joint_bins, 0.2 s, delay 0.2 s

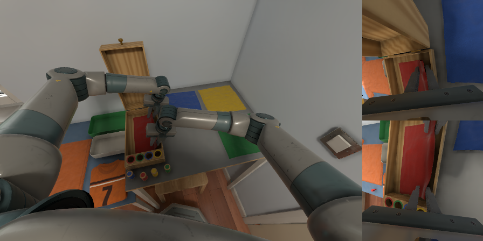R joints 62 2 -90 98 60 -72 74, 449 213 33, -1 36 -93, 37 -87 -34, 21. L joints 77 34 -102 91 -112 91 -97, 627 288 33, 0 36 -93, 37 -87 -34, 21. Torso joints 906. Base. Head 10 52. Camera 131 15 677, 60 11 -79, 17 -98 0

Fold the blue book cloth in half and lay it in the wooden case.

130 129 129 130 130 126 128 42 130 127 129 128 129 130 128 42 128 128 128 128 128 128
